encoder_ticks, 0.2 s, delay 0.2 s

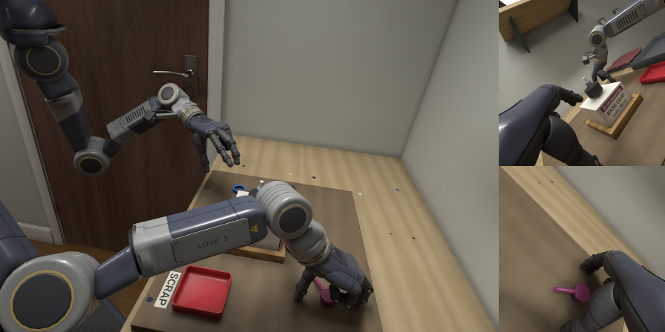R joints 21 61 -49 52 30 -64 20, 709 -212 33, 0 0 -100, 100 -3 0, 91, tips 15 -6 124, 23 100 125, 6 100 125, -10 40 66, -21 40 59. L joints 34 18 -27 109 61 -72 -43, 504 96 125, 38 -43 -82, -54 62 -57, 96, tips 15 12 123, 24 -104 125, 6 -106 125, -10 -40 66, -21 -39 60. Torso joints 515. Base. Camera 500 -583 514, 10 86 -49, 99 -7 8
2289,2744,1492,2641,2392,1322,2271,91,15,-6,124,23,100,125,6,100,125,-10,40,66,-21,40,59,2432,2254,1739,3285,2744,1234,1562,96,15,12,123,24,-104,125,6,-106,125,-10,-40,66,-21,-39,60,515,0,0,2048

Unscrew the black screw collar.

2291,2760,1500,2657,2397,1292,2272,91,15,-6,124,23,100,125,6,100,125,-10,40,65,-21,39,60,2432,2253,1740,3285,2744,1234,1562,96,15,12,123,24,-106,124,6,-106,125,-10,-40,66,-22,-39,59,515,0,0,2048
